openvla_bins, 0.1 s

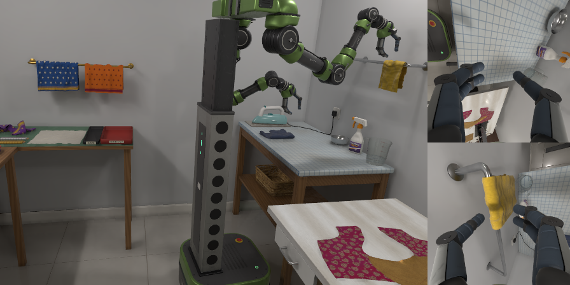R 922 -474 1714, 41 83 36, -89 45 -3, 49, tips 0 -34 146, 12 33 147, -12 32 147. L 473 -194 1932, 37 87 32, 88 -44 17, 49, tips 0 34 146, 12 -33 147, -12 -33 146. Base. Camera 1478, 6 -95 -30

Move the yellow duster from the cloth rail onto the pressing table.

131 130 130 128 126 129 100 128 128 128 128 128 128 128 128 128 128 128 128 128 128 128 101 128 128 128 128 128 128 128 128 128 128 128 128
